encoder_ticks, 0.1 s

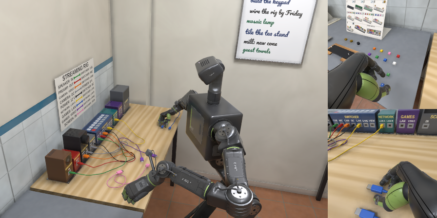R joints -43 38 73 52 105 -81 -43, 66 -662 814, 35 52 -78, 83 -56 -1, 14, tips 16 26 124, 16 67 125, 6 44 74, -10 40 66, -21 39 60. L joints 59 70 -67 126 45 -57 92, 472 216 981, 16 -46 -87, -95 -31 -1, 10, tips 15 -29 124, 15 -65 126, 6 -43 74, -10 -40 66, -21 -39 59. Torso joints 443. Base. Camera 630 1159 1826, -27 -87 -42, -96 28 4
1553,2476,2876,2637,3244,1127,1557,14,16,26,124,16,67,125,6,44,74,-10,40,66,-21,39,60,2722,2847,1282,3485,2559,1404,3092,10,15,-29,124,15,-65,126,6,-43,74,-10,-40,66,-21,-39,59,443,0,0,2048

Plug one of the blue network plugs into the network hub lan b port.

1555,2474,2874,2636,3242,1129,1555,8,15,31,124,16,63,125,6,44,74,-10,40,66,-21,39,60,2722,2846,1282,3485,2559,1403,3092,10,14,-29,124,15,-65,126,6,-43,73,-10,-40,65,-21,-39,59,443,0,0,2048
